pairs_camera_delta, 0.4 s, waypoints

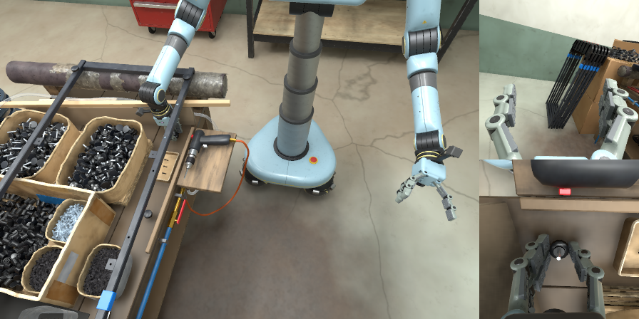R -252 -97 1183, 15 52 84, -15 85 -50, 27. L 471 126 760, -37 76 -54, -92 -39 9, 104. Camera 938, -6 -53 -84

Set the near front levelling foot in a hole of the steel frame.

R: position x=+0 y=+0 z=+1 rotation rx=+0.0 ry=+0.1 rz=+0.0 grip=-9 | L: position x=-61 y=+61 z=+6 rotation rx=+21.3 ry=-17.3 rz=-7.0
